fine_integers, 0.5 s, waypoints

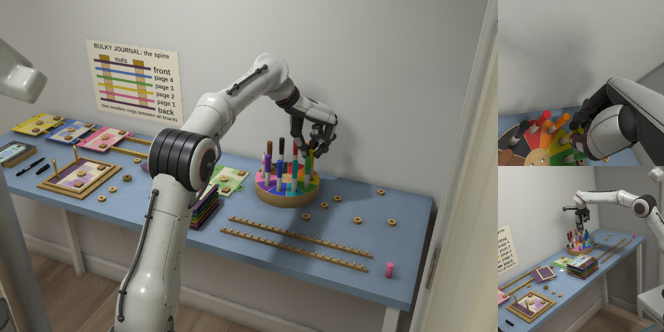R 752 233 134, 4 -3 -100, 94 -33 4, 4, tips 22 51 176, 34 74 178, 9 80 178, -14 61 80, -31 60 72. Base. Camera -168 -559 811, 56 65 -52, 75 -66 0
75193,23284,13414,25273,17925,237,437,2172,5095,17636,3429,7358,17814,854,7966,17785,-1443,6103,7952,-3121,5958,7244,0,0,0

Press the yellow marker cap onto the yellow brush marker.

75158,23234,13373,25287,17922,222,3091,2160,3711,17634,3428,9573,17804,847,9585,17782,-1443,6003,8452,-3021,5658,7944,-3,4,0
